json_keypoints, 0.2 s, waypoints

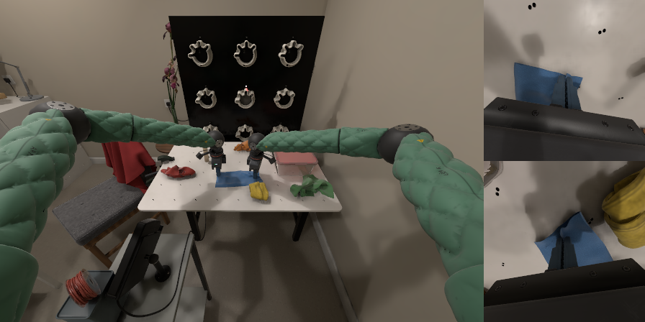R 855 -43 14, 0 0 -100, -97 23 0, 2. L 865 155 19, 0 0 -100, 100 9 0, 2. Base. Head 2 36. Camera 154 4 637, 80 3 -60, 4 -100 0
{"right": {"points": [855.1, -42.7, 134.2, 865.8, -45.2, 14.2, 844.5, -40.1, 14.2]}, "left": {"points": [865.1, 155.3, 138.6, 875.8, 156.0, 18.6, 854.1, 154.1, 18.6]}, "base": [0.0, 0.0, 0.000], "head": [0.035, 0.630]}

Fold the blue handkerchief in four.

{"right": {"points": [849.3, -40.6, 144.4, 859.1, -42.7, 24.4, 839.6, -38.1, 24.4]}, "left": {"points": [865.0, 155.3, 138.6, 876.2, 156.0, 18.6, 853.5, 154.0, 18.7]}, "head": [0.034, 0.628]}
